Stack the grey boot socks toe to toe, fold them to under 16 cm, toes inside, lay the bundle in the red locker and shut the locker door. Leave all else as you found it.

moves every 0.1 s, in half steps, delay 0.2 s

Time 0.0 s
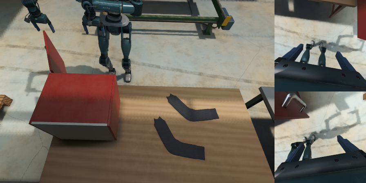C560 R323686492500600500401500513110e305649562 L425674471500600499401500513110e497634485

hold
R507498502 L504500502
R517494505500498500500 L512498506496502501500
R536486509497494500500 L527494511491506502500
R561480515494490499500 L542490517488508504500
R580474520493488501500 L554488523485510504500
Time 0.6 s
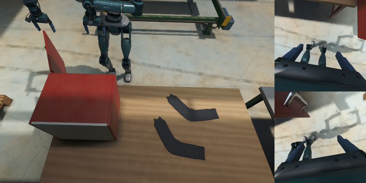C560 R326685492500600499401500512110e305648562 L427674471500600497401500514110e499634485

R594468524493486501500 L564488528483512504500
R601466526494486499500 L569486531481514505500
R602466528494486499500 L572486532481514505500
R602466528494484499500 L571484530481514505500
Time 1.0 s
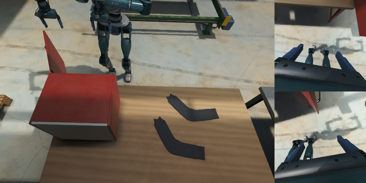C560 R343680497500600494400500503110e305648561 L439671477496599486402499521110e512633487

R602464528493484498500e515476452 L569484531481514505500
R597468524493486498500e518470449 L565486530483512504500
R587472522494488499500 L559488525485510504500
R566478518497490500500 L544490519490508503500
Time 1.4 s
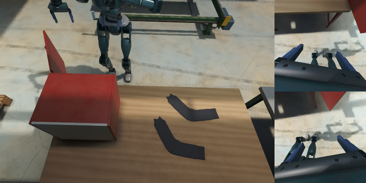C560 R364672503501599489400500492110e307644552 L453668483490595472405499532110e530633494

R543486512497494500500 L529494513493506501500
R519494505499496498500 L513498507
R507498502
L502500499500500500500
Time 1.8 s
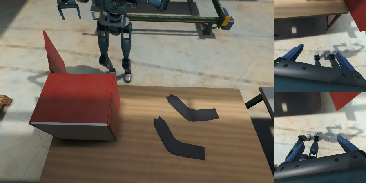C560 R377668506501599486401500486110e311639543 L462666487486593465407500537110e541634501

hold
hold
R500502500 L500502500
R500512500e500510500 L500512500e503504503
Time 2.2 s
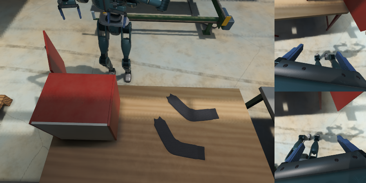C560 R377668506502599486401500485110e312639542 L462666487486593465407500537110e542635502

R500524500e500522500 L500524500e503518503
R500536500e500534500 L500536500e501534502
R500544500e500542500 L500544500e500544500
R500550500e500546500 L500550500e500546500
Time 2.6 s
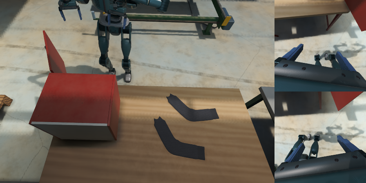C560 R377672506502599486401500485110e312641542 L462670487486593465407500537110e543636502

R500550500e500546500 L500550500e500546500
R499544498e500542500 L500546500e500544500
R499540498e502540499 L500540500e500540500
R500540500e500540500 L498538501e500538500
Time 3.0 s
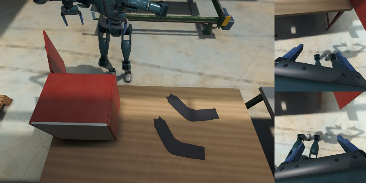C560 R377682506502599486401500485110e311650543 L462680487486593465407500537110e543646502

R500538500e502540499 L498538501e500540500
R500544500e502542499 L500544500e500544500
R502542499e502542499 L502542499e501542502
R500544500e502542499 L500542500e501544502
